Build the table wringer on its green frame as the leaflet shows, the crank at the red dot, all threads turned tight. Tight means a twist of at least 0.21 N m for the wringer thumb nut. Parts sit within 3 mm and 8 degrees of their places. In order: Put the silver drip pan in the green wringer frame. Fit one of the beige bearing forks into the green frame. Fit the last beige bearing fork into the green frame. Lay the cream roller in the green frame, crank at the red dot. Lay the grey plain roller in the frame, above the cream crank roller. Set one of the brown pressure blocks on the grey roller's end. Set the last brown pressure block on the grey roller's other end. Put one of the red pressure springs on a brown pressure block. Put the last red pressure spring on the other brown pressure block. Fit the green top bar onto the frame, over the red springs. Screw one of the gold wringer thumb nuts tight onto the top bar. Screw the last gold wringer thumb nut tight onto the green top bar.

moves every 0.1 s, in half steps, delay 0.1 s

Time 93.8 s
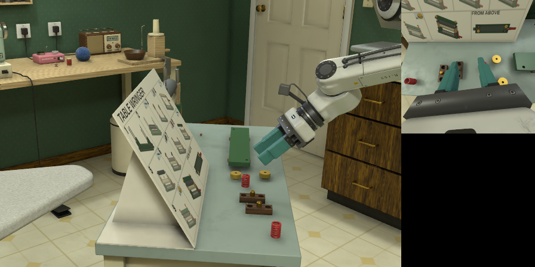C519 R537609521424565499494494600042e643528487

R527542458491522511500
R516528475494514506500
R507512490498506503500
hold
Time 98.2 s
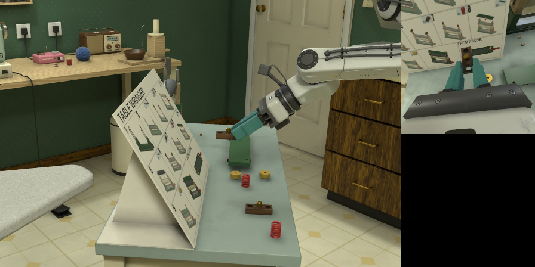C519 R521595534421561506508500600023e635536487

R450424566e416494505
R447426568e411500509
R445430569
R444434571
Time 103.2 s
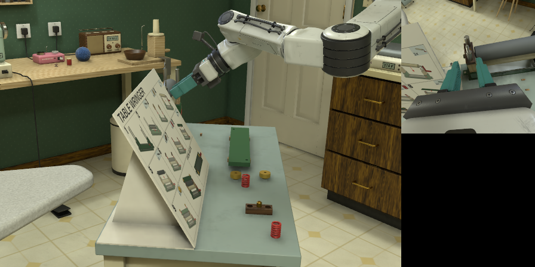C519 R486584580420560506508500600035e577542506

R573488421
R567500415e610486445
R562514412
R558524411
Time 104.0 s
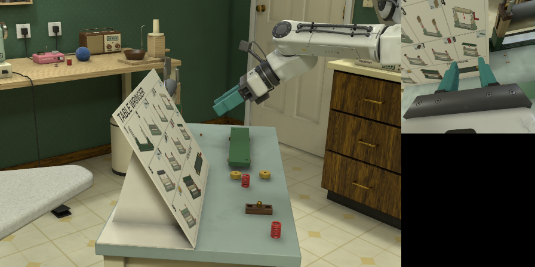C519 R513587545420560507508500600042e621534487

R548546415502500501500e579474496
R550548416e564470501
R550550416
R551552418
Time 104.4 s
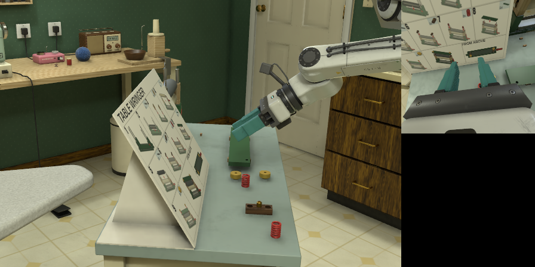C519 R524597526420560507508500600042e638529486

R552554419
R554554423
R556552432
R556548439
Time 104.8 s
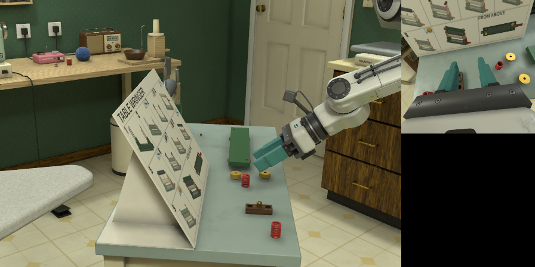C519 R535609509420560507508499600042e646523487

R544538457
R528524475
R514510490
R505502496
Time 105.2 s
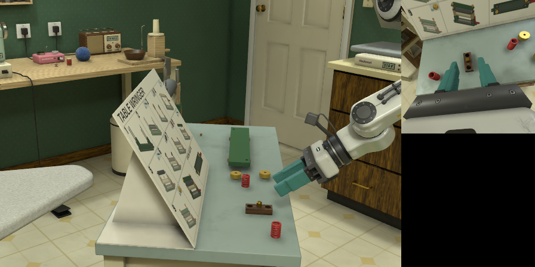C519 R545617499420560507508500600042e650522487

hold
hold
R494508501499500502500
R486518503
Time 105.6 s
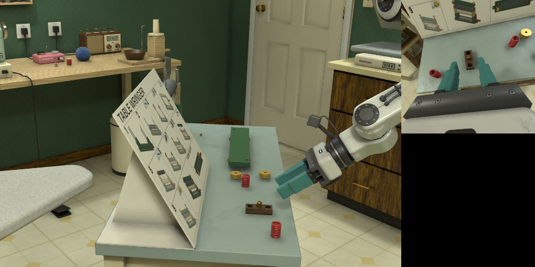C519 R545617499420560507508500600042e650522487

R479530503
R476536501
R480538501
R484532502
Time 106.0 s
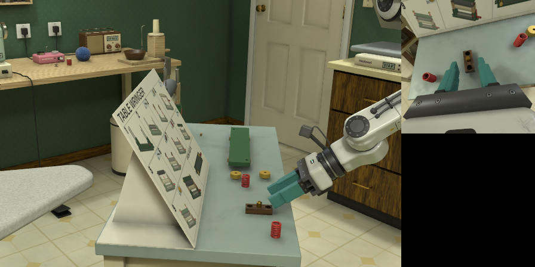C519 R541624499420559507509500600042e647529487

R492526502
R494518501498500499500
R498510499
hold
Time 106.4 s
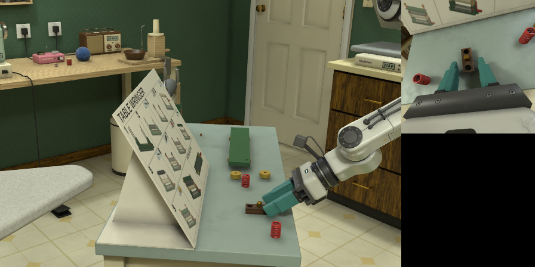C519 R539629499420559507509501600042e644535487

hold
R502500501500500500467
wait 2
R500500500
hold
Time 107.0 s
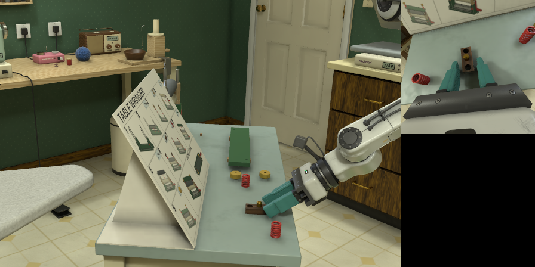C519 R539629500420559507509500600029e644535488

hold
hold
hold
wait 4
R500488504
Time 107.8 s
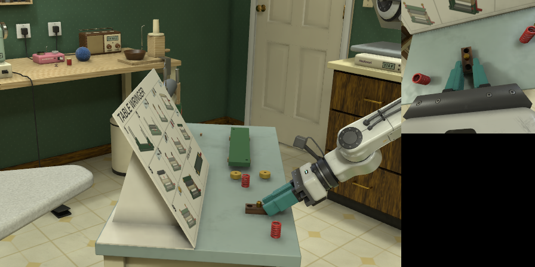C519 R539629499420559507509501600023e644535487

R494472513
R485462538
R474458566e513522506
R468456586e515542510
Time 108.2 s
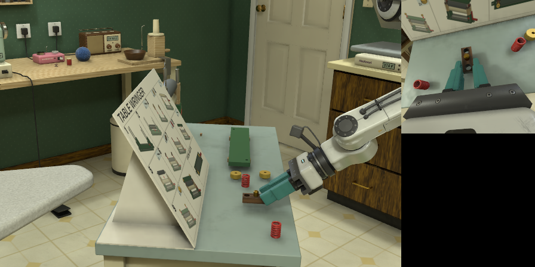C519 R536622507420560506508501600023e646535488

R466456593e507550512
R464458596e492554512
R464458596e480558513
R463460598e468560513
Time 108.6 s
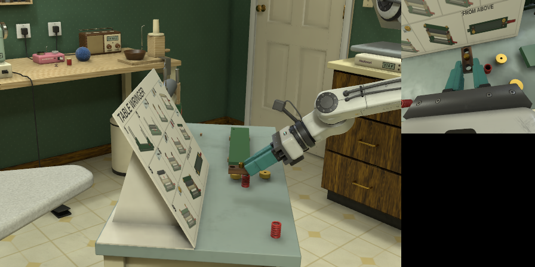C519 R529615525420560506509501600023e646543490

R463460598e455560514
R463460598
R466460597
R466462597
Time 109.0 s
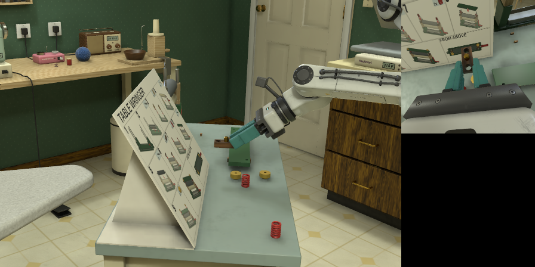C519 R521606546420560507509501600023e636555492

R463462598e413554532
R463462598e406550539
R463462598e401542543
R463462598
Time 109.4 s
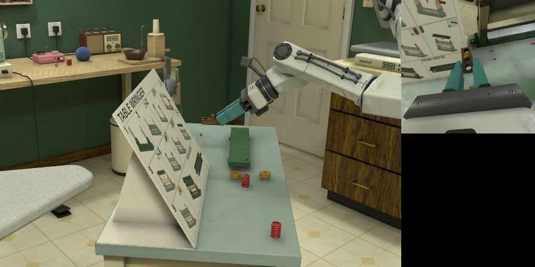C519 R513598567420560506509501600023e618566498

R463464598
R463464598
R465464599e393514569
R463462598
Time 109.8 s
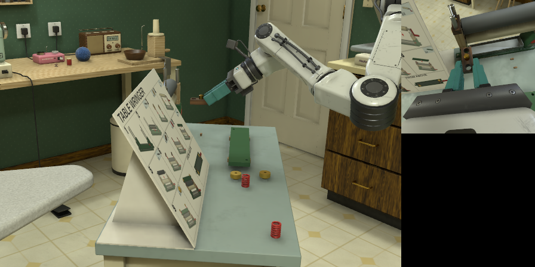C519 R504589590420560506508501600023e588571513

R463462598
R463464598502500501500
R465464599
R463464598
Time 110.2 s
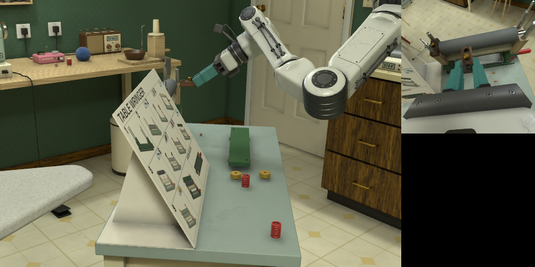C519 R497583608420560506508500600023e572570526

R462464599
R462466599
R463466598
R465470594
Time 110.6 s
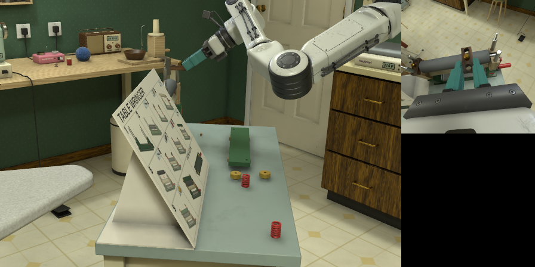C519 R489575630420560506508500600023e555563545

R467472588
R474480566
R484488540
R494492517
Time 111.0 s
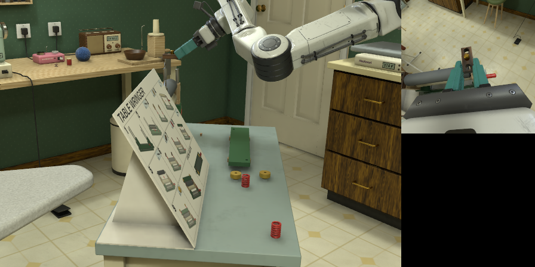C519 R482570646420560506508500600023e546557562

hold
R500500500
hold
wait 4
R501498498
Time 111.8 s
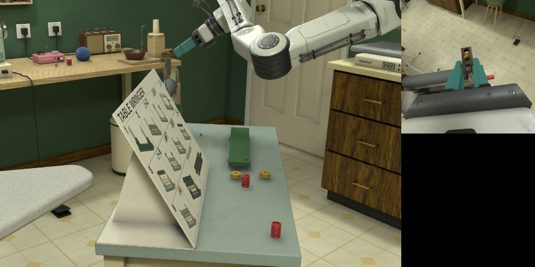C519 R482570647420559507508500600023e546556564

hold
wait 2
R500510500
R500524500
R500534500
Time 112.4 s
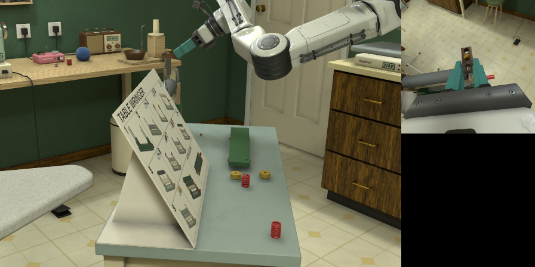C519 R482571647420559507508500600023e546556564

R501538498
R501532498
R500524500
R500518500
